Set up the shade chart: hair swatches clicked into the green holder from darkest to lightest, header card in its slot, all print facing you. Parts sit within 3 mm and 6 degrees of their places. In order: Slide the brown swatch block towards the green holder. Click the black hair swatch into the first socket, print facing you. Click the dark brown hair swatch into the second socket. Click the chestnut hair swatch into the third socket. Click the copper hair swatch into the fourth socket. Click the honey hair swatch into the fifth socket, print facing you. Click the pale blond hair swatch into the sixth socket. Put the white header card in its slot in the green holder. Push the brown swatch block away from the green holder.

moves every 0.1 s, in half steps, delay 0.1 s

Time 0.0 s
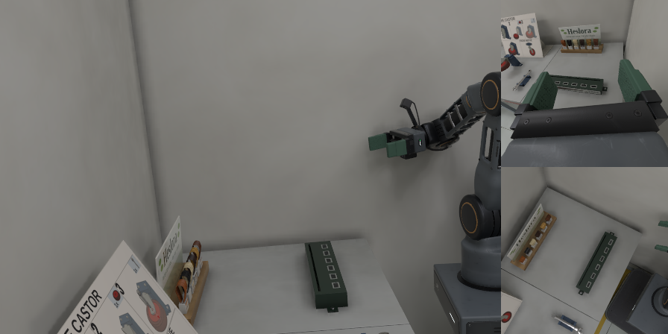C513 R581575624404507474474499597094e641538561

hold
R500496500
R500486500e500486500
R500472500e499470502
R500460500e500458500
R500450500e501458498
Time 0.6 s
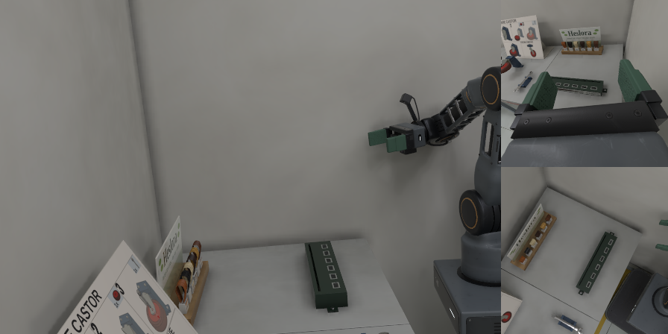C513 R581570624404507474474499597094e641532561

R500448500e500458496
R500454500e501458498
R500454500e501458498
R500456500e500458500
R500458500e500458500
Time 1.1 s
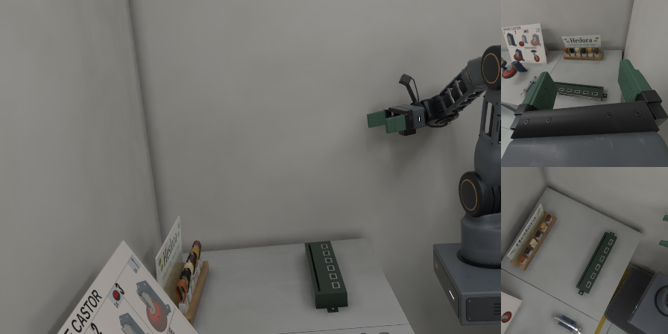C513 R581558624404507474474499597094e641523560

R500460500e499458502
R500458500e500458500
R500458500e500458500
R500460500e499458502
R500460500e499458502
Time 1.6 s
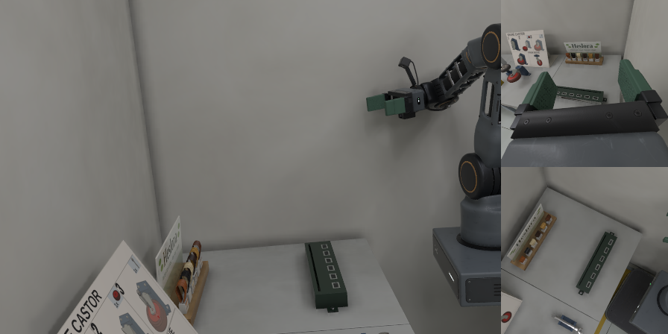C513 R581546624404507474474499597094e641510560

R500466500e500458504
R500476500e499460506
R500488500e500476504
hold
hold
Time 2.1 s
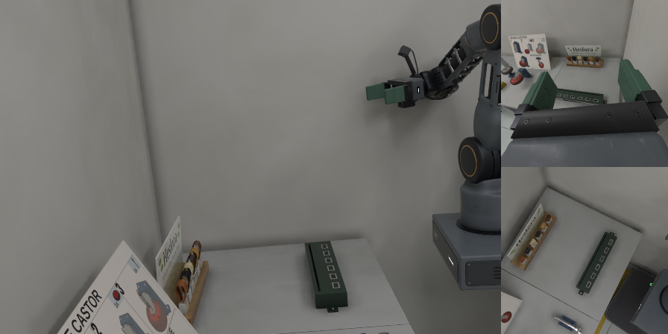C513 R581540624404507474474499597094e641502561

hold
hold
R476500508502504501460
R449502517504508504460
R422506521504512504460
R405510524505518503500
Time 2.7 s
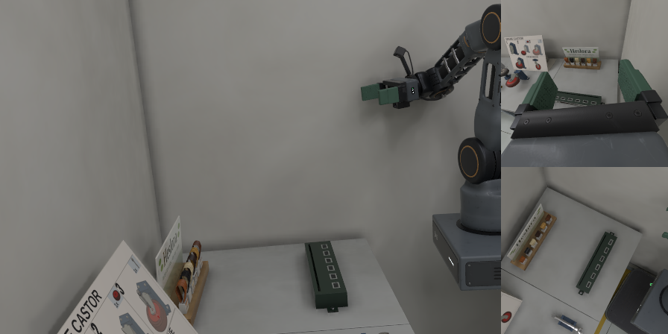C513 R576540625403506477476498597094e642502563

R397520517503520499500
R398528507500520496460
R402538495497518492464
R407546484496518487500
R413554474496516482500
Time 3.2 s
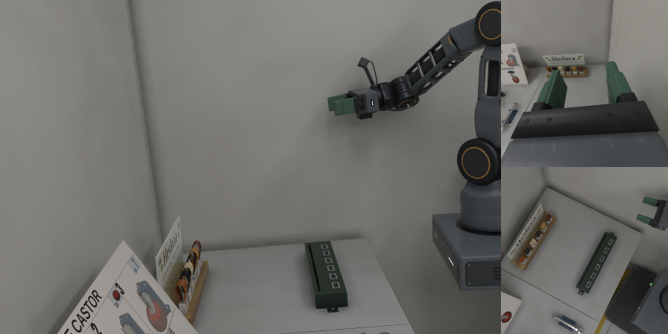C513 R550547628401509492491496600057e643500573

R419558461496514478500
R429564450496512473500
R439568440495510470500
R451570433496506469500
R462572425497504467500
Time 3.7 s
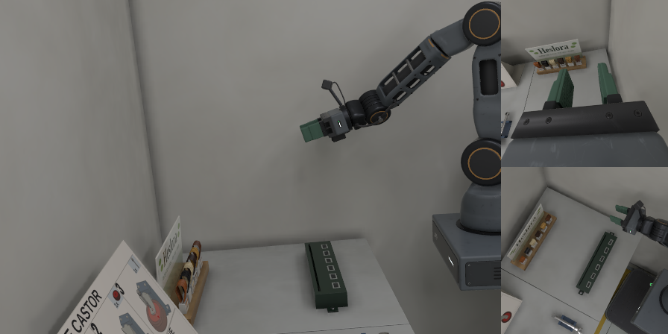C513 R529563618405530503503501600039e637500581

R474574419499502466500
R484574416499500466500
R493570416499498466500
R500564421499498466500
R503552437500498473500
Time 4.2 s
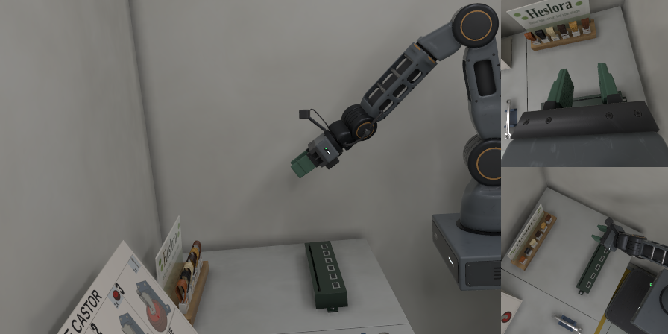C513 R523582597418557504505500600039e629500582

R503538454499496479500
R502520474
hold
hold
hold
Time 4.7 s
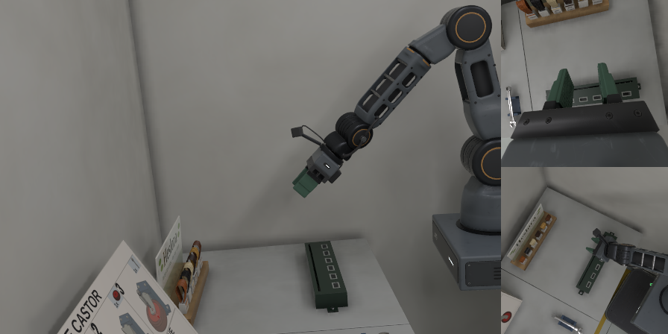C513 R524590587428569502503500600039e624501581

R479510492500498496500
R457522483501498494500
R434536475499498493500
R421542469499498493500
R414544466499498493500
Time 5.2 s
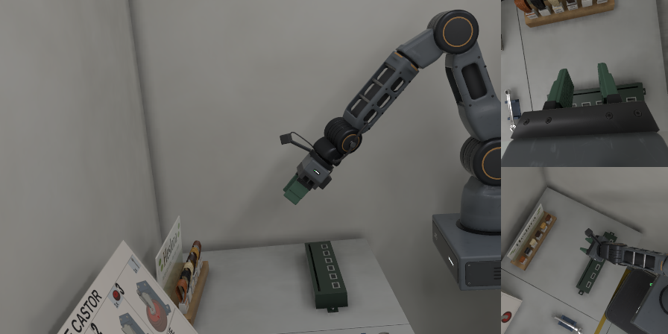C513 R515594584430572501502500600039e614503581

R413544465500498496500
R412544466500498496500
R412542466
R410542465500500500500
R412542466
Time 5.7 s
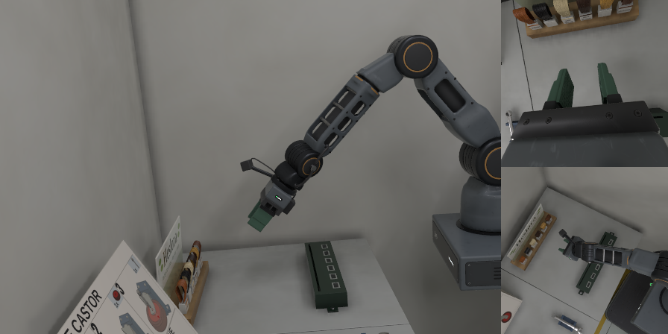C513 R492606574434575501500500600039e591516578

R413542469500502504500
R419538470
R434528475500502504500
R454518484
R477508493498500504500
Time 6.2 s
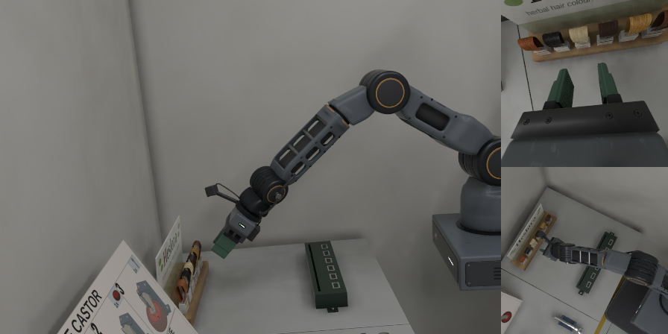C513 R471617566433574502502499600039e574533573

hold
hold
hold
R481518502
R462538503502502501500
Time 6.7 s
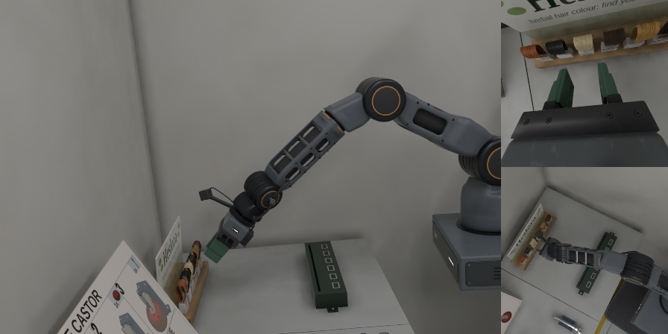C513 R468618565432573501502500600039e572536573

R451554504
R449554503499502502500
R458548503
R467540503501502503500
R474532503
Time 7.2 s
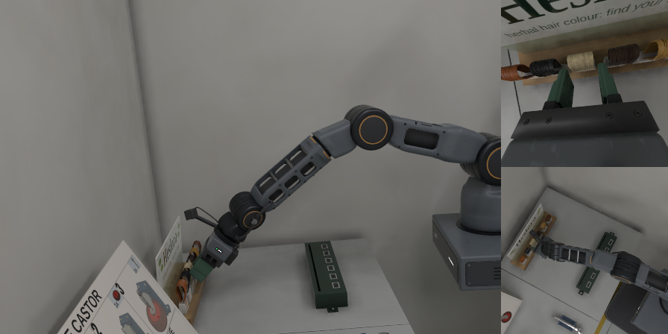C513 R455631566432573502503500600039e563556572

R479528501
R486516502
hold
R500500500
R500500500499500502461
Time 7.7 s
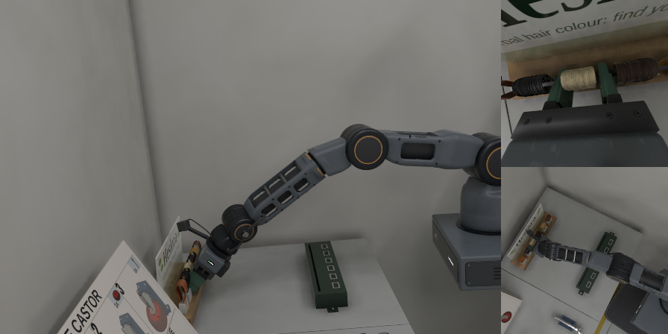C513 R452636566431572503504499600039e561562572

R500500500
R500500500500500500500
hold
R500500500
hold
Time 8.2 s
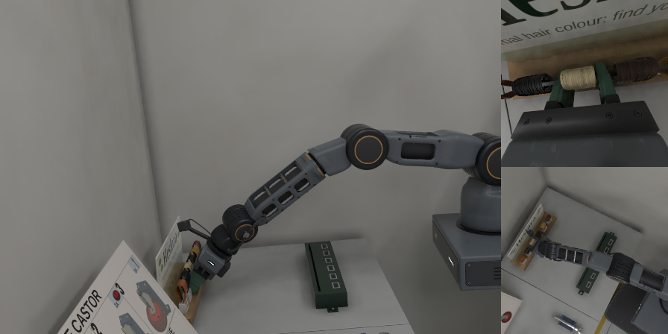C513 R452636566431572503504500600034e561562572

R502500501
R513500500500504500500
R524498501503506499500
R531500500503506499500
R533500501503506499500
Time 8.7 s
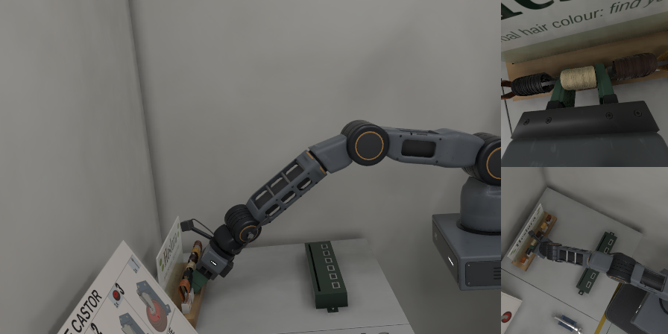C513 R454636566431572505506499600033e562559572

R534500499501506498500
R536500500500506500500
R536502500498506499500
R538502499498506499500
R541500498498506499500
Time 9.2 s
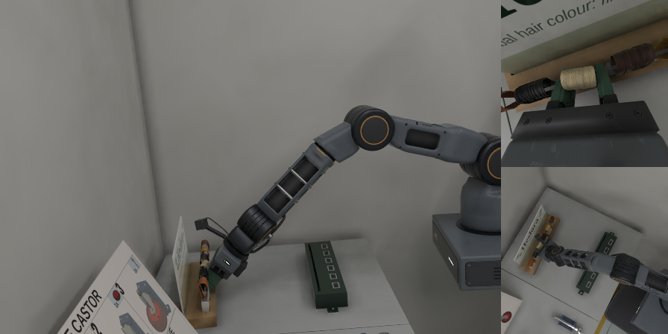C513 R463636566431572509511498599033e565551571

R545500500498506499500
R547500501498508499500
R553500502501508498500
R556500499500508500500
R559500499500506500500
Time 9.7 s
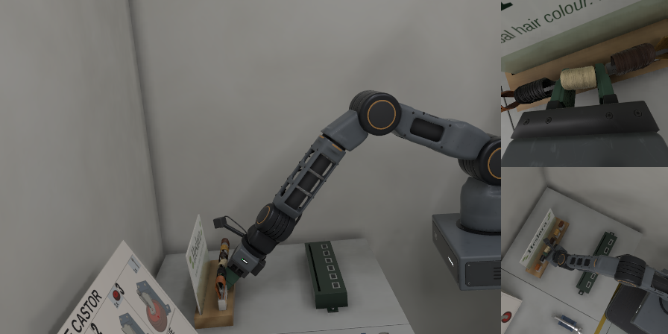C513 R476636566432572513517499599033e570540569

R567502500500504500500
R572500500
R567502500498502499500
R555502499498500499500
R530502499500490500500
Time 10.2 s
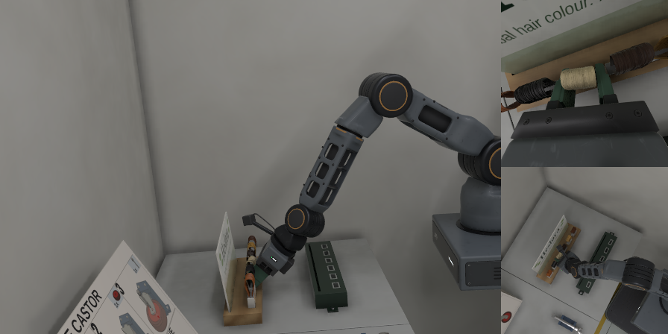C513 R492636566432572514519499598033e575532568

R510500498500480500500
R500500500498478499500
R498500499501478498500
R498500499501486498500
hold
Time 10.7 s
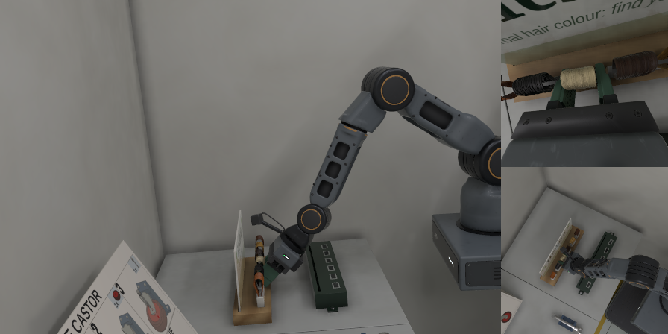C513 R496636566431572503504499600033e576530571

hold
hold
R500500500500500500510
R500500500500500500506
hold
hold
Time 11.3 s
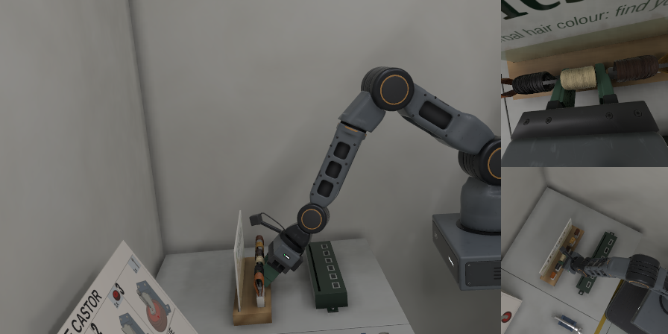C513 R496636566431573502502500600033e576530571

hold
hold
R504486500
R512460499499500502500
R519436498501500503500
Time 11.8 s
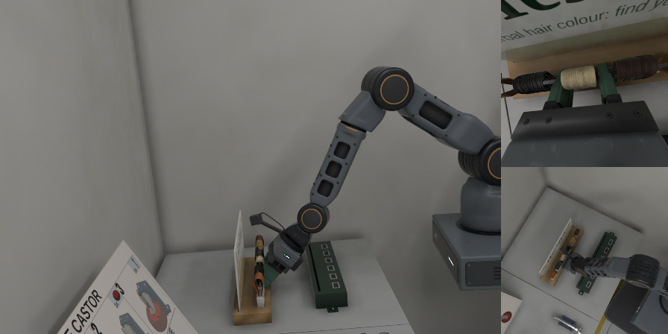C513 R496635566431573502502499600039e577529571

R523424498501500503500
R522434496502500501500
R518456491504500497500
R512476486504502496500
R511488483504502493500
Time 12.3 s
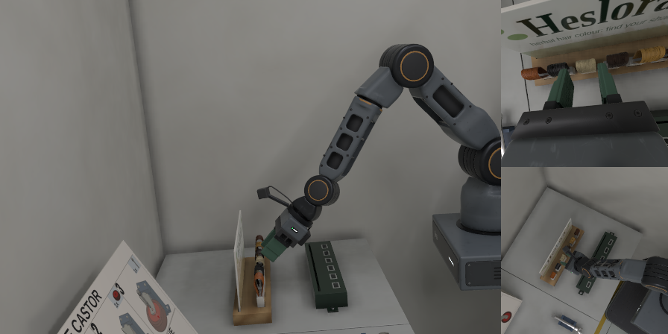C513 R502619564431572503502498600039e589517571

R512494481504502493500
R509494482502502492500
R510496480500500491500
R510496480500500491500
R510496480498500490500
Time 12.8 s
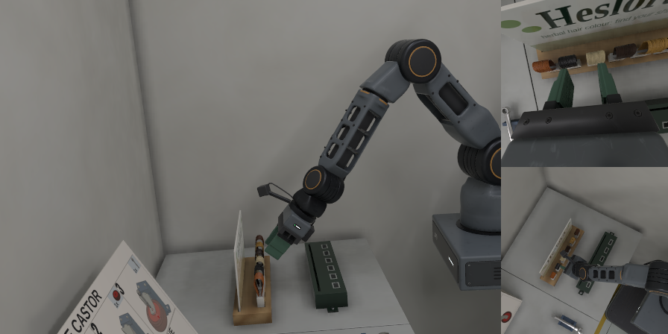C513 R504617559436576505503496600039e591516569

R508494479496500491500
R511494479495498493500
R511496479495498493500
R508498484495498493500
R505498491
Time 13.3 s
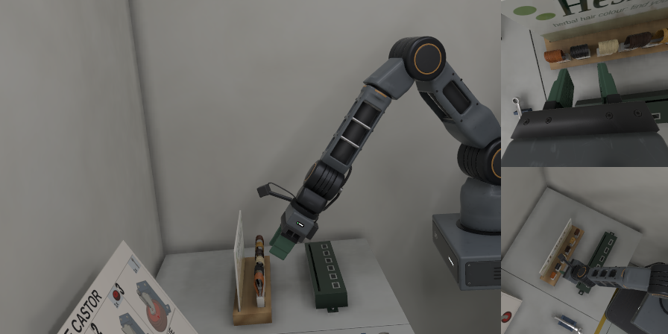C513 R507616554441581502502499600039e593515568

hold
hold
hold
R479510503
R461520502502500501500
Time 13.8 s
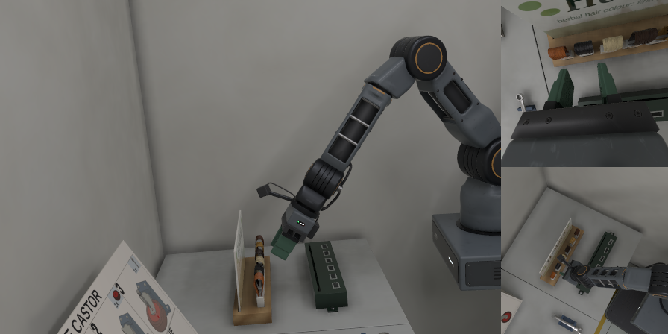C513 R507616553443582501502500600039e593515568

R449528503501500503500
R452528502
R461528502
R470528501500500500500
R478526500
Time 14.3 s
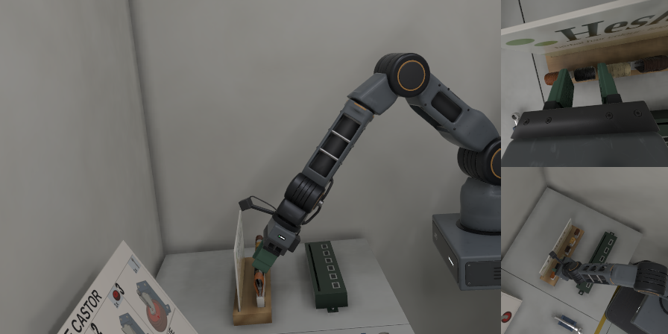C513 R495623553442581501502500600039e584523567

R482524500
hold
R497504501
R500504500501500498461
hold
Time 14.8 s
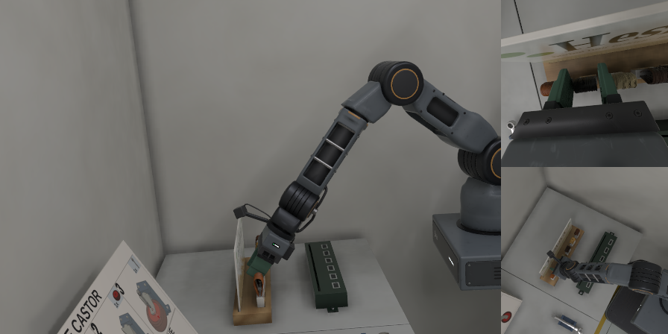C513 R492627553442581501502500600039e580527567

hold
hold
hold
hold
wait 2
R500482500502500501500
